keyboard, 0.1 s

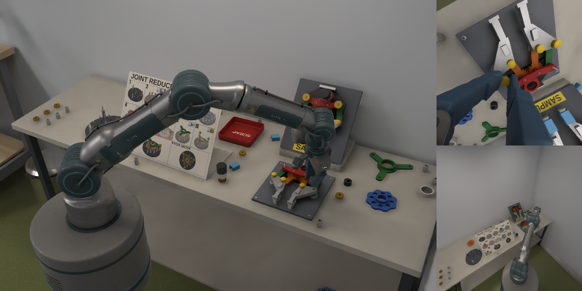R 252 979 1155, 0 97 26, -29 -25 92, 15. Base. Camera 1911, -3 59 81, 100 5 0

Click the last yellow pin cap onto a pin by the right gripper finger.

> d1 f5 s2 x4
